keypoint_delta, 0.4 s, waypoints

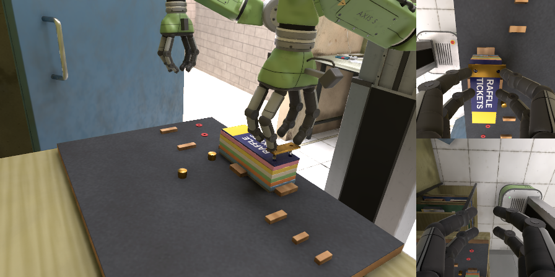R -74 219 939, 8 99 -12, 83 0 56, 23, tips 18 -20 147, 18 20 147, -18 20 147, -18 -20 147. L 134 226 494, 0 100 0, -86 0 -51, 41, tips 18 29 146, 18 -29 146, -18 -25 146, -18 25 146. Base. Camera 1235, 2 43 90, 100 -6 0

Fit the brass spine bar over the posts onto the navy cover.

R500500500504500503496500498t500500500i500500500m500500500r500500500 L501503502513500507487499492t500499500i500504500m500500500r500500500 B500500500
